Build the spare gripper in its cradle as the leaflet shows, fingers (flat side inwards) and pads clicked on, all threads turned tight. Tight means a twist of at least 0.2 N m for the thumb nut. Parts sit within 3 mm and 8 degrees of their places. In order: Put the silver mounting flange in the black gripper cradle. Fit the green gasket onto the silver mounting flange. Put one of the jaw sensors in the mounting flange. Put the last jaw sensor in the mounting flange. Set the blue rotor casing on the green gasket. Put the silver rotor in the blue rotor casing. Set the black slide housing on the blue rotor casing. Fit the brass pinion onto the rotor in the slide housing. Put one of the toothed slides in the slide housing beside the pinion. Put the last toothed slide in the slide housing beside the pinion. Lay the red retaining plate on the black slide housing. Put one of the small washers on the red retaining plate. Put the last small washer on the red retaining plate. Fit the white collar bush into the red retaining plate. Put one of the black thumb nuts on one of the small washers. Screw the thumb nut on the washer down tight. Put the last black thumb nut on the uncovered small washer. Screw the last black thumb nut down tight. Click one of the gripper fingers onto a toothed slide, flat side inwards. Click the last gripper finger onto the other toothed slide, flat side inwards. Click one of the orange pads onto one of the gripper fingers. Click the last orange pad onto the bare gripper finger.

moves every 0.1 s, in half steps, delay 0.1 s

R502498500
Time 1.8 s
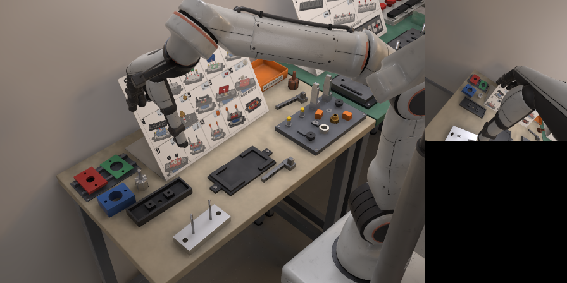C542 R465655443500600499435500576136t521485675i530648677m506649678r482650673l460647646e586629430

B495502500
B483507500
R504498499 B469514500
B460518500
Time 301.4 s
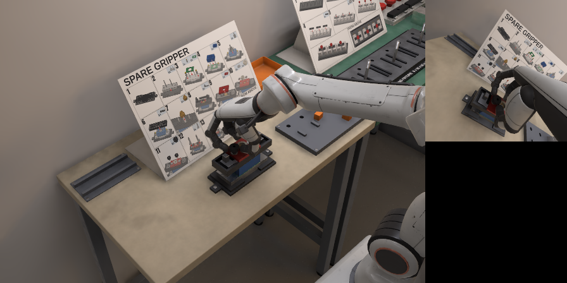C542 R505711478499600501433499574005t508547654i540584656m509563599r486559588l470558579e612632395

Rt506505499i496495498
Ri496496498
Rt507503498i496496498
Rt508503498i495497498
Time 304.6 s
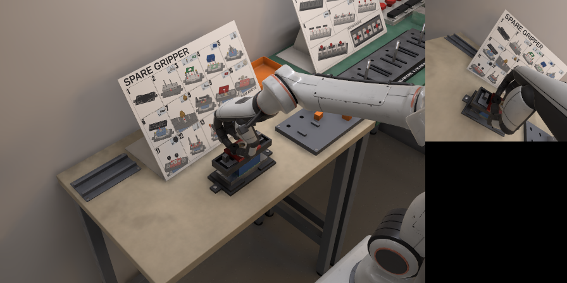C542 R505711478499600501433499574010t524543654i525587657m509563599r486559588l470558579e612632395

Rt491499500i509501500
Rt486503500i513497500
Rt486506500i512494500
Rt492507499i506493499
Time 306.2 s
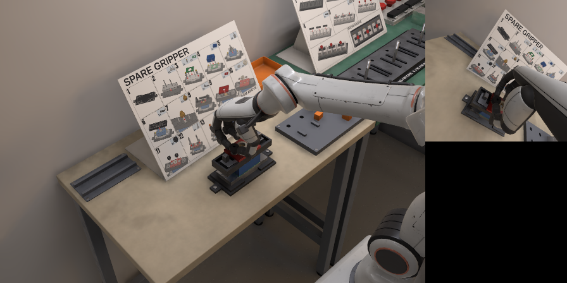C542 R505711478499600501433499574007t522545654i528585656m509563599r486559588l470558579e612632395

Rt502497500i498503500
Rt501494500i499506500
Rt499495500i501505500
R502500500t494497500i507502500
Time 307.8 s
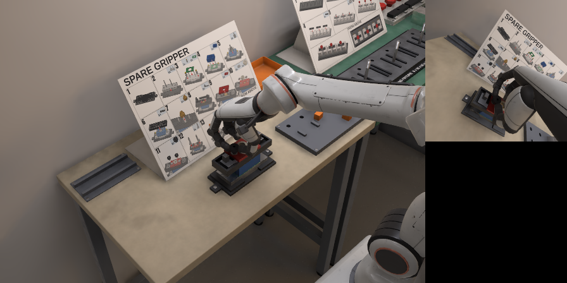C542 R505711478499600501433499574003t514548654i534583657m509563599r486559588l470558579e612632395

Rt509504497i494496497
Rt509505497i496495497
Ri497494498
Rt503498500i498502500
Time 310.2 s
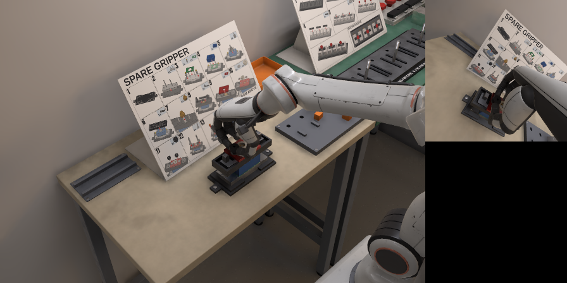C542 R505711478499600501433499574008t524545654i526585657m509563599r486559588l470558579e612632395

Rt501495500i500505500
Rt498496500i502504500
Rt492498500i507501500
Rt487503500i512497500
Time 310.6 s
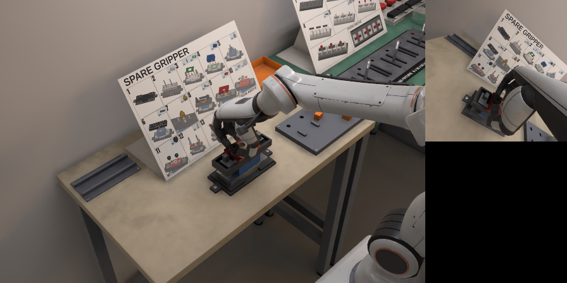C542 R505712478499600501433499574015t524540654i527591657m509563599r486559588l470558579e612632395

Rt486506500i513495500
Rt491507500i508494500
Rt498507499i501493499
Rt504508499i496491498
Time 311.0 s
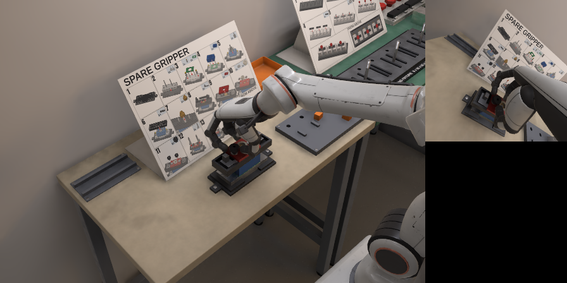C542 R505712478499600501433499574006t509546654i541585657m509563599r486559588l470558579e612632395

Rt506509498i495491497
Rt506505499i496495498
Rt506504499
Rt507503498i495497497
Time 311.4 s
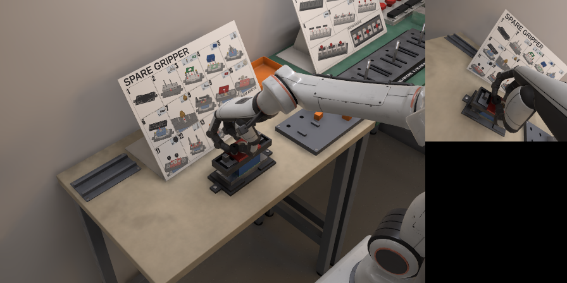C542 R505712478499600501433499574000t511550654i538580656m509563599r486559588l470558579e612632395

Rt508503498i495497497
Rt509503497i494497497
Rt509504497i494496497
Rt509505497i494496497
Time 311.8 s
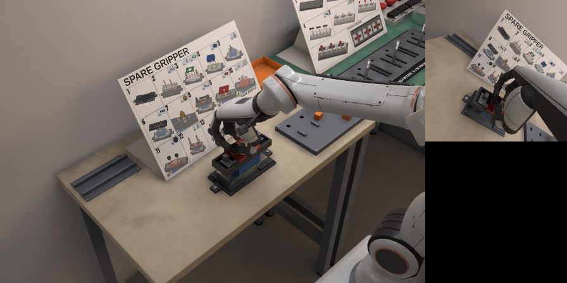C542 R505712478499600501433499574005t517547654i532584656m509563599r486559588l470558579e612632395

Rt509506498
Ri497494498
Rt503498500i498502500
Rt501495500i499505500
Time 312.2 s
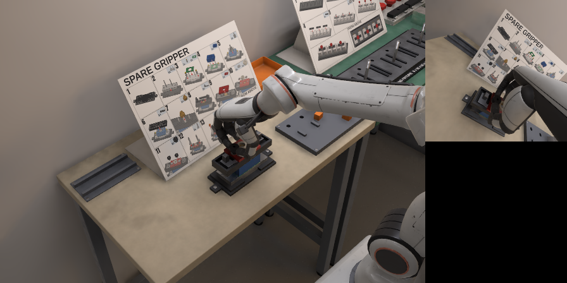C542 R505712478499600501433499574008t524545654i525586657m509563599r486559588l470558579e612632395

Rt499495500i501505500
Rt495497500i506503500
Rt489501500i511499500
Rt486504500i514495500
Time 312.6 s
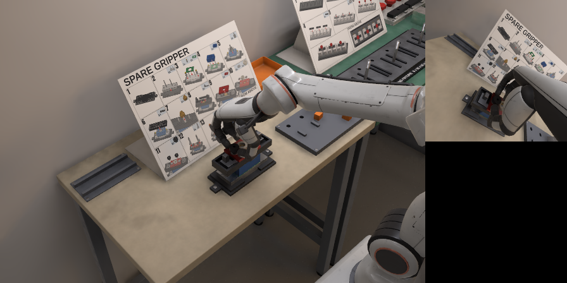C542 R505712478499600501433499574015t521540654i529591657m509563599r486559588l470558579e612632395

Rt488506500i510494500
Rt495507499i503493499
Rt502509499i497492498
Rt506509498i495491497
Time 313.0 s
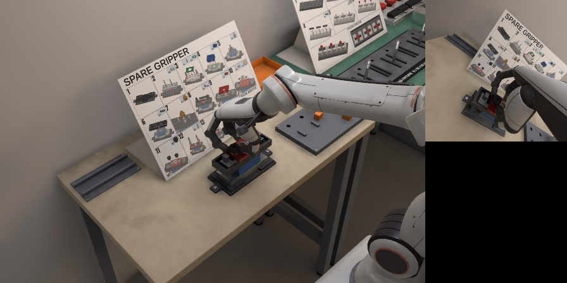C542 R505712478499600501433499574006t508546654i541584656m509563599r486559588l470558579e612632395

Rt507506499i496494498
hold
Rt507503499i496496498
Rt508503498i495497498
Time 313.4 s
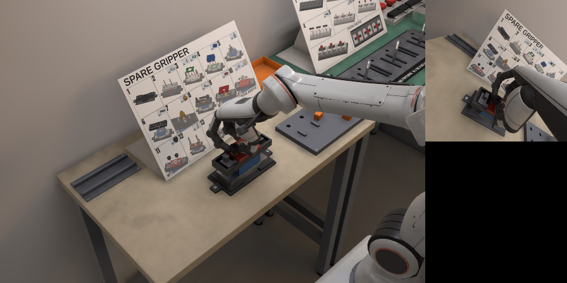C542 R505711478499600501433499574001t512550654i537581656m509563599r486559588l470558579e612632395

Rt509503498i494497498
Rt510504497i494497497
Rt509504497i494496497
Rt509505497i495495497
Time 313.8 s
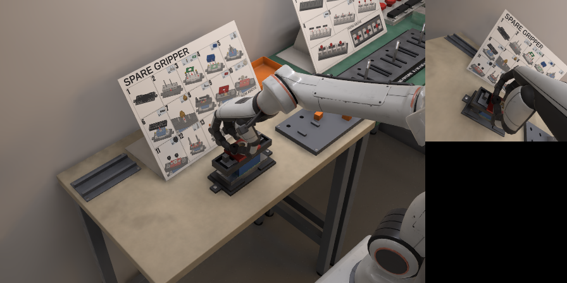C542 R505711478499600501433499574006t518546654i531584657m509563599r486559588l470558579e612632395

Rt507506497i496494497
Rt503499500i497502500
Rt502496500i499504500
Rt501495500i500505500
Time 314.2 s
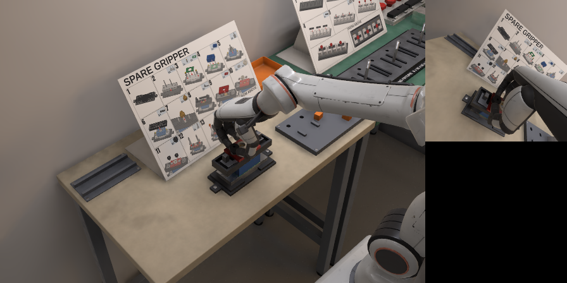C542 R505712478499600501433499574008t524544654i525586656m509563599r486559588l470558579e612632395

Rt497496500i503504500
Rt491499500i509501500
Rt486503500i513497500
Rt487506500i513494500
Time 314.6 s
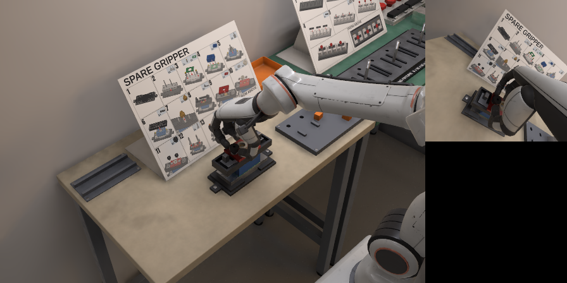C542 R505712478499600501433499574016t521540654i529591656m509563599r486559588l470558579e612632395

Rt493507500i507493500
Rt500508499i500492499
Rt505509499i495491498
Rt506509498i495492497
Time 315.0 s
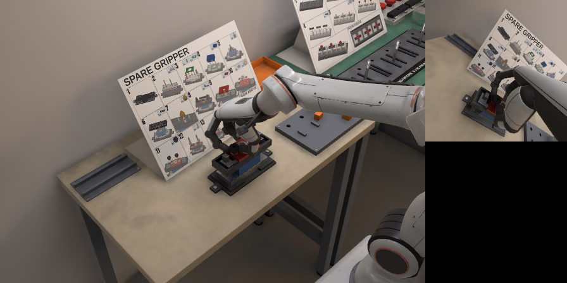C542 R505712478499600501433499574002t510549654i540581656m509563599r486559588l470558579e612632395

Rt506505499i496495498
Ri496496498
Rt507503498i495497497
Rt508503498i494497497
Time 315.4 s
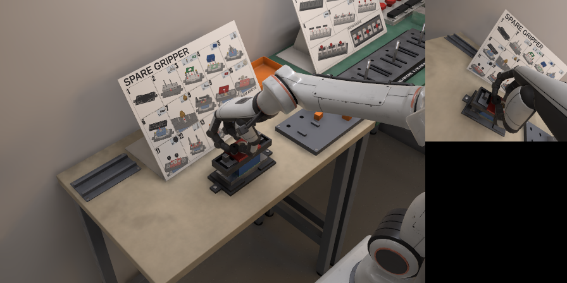C542 R505711478499600501433499574001t512549654i537581656m509563599r486559588l470558579e612632395

Rt509503498i494497497
Rt510504497i494496497
Rt510505497i495495497
Ri496495497
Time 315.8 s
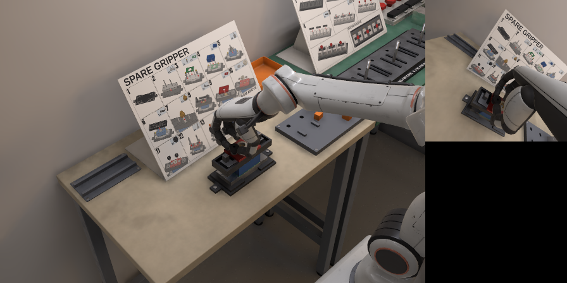C542 R505712478499600501433499574007t519546654i529585656m509563599r486559588l470558579e612632395

Rt506506498
Rt502497500i498503500
Rt501494500i499505500
Rt499495500i501505500
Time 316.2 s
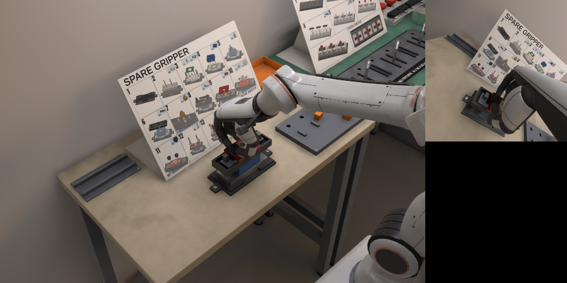C542 R505712478499600501433499574010t524544654i525587656m509563599r486559588l470558579e612632395

Rt493498500i506502500
Rt488502500i512498500
Rt486505500i514495500
Rt490506500i510494500
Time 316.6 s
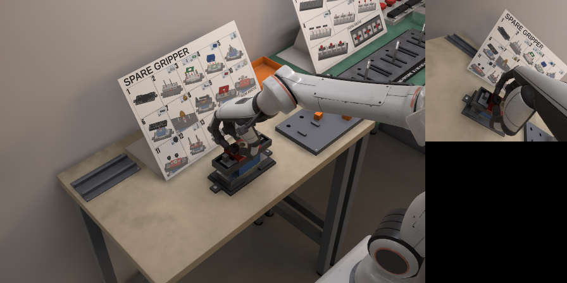C542 R505712478499600501433499574013t515541654i534589656m509563599r486559588l470558579e612632395

R502500500t497507499i503493499
Rt503509499i497492498
Rt506510498i494491497
Rt506506499i495494498
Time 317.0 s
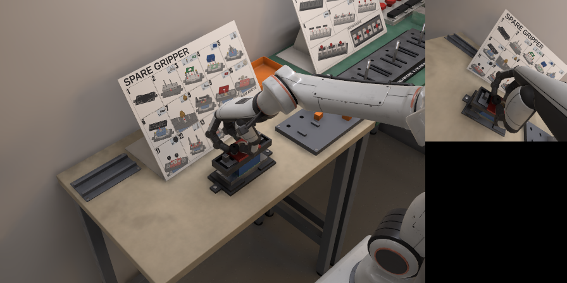C542 R505712478499600501433499574001t510550654i539581655m509563599r486559588l470558579e612632395

Rt506504499i496496498
Rt507503499i496496498
Rt508503498i495496497
Rt509503498i494497498
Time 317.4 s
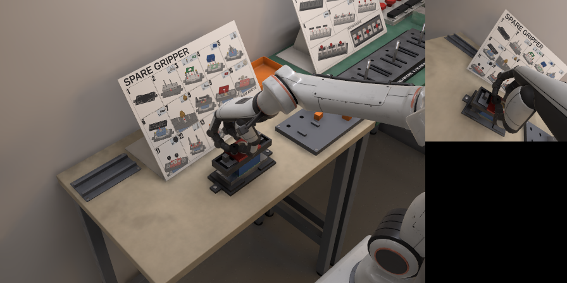C542 R505712478499600501433499574002t513549654i536582656m509563599r486559588l470558579e612632395

Rt509504497i494496497
Rt509504497i494496497
Rt508505497i495495497
Rt508506497
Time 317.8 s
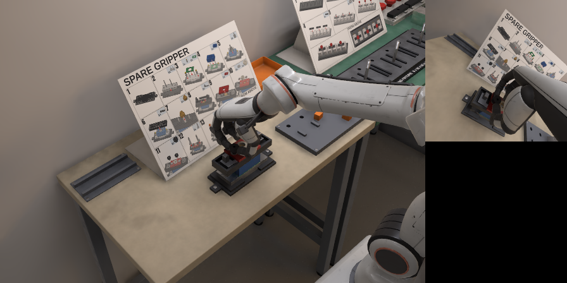C542 R505712478499600501433499574007t519546654i529585657m509563599r486559588l470558579e612632395

Rt503498500i498502500
Rt501495500i499505500
Rt500495500i500505500
Rt496496500i504503500
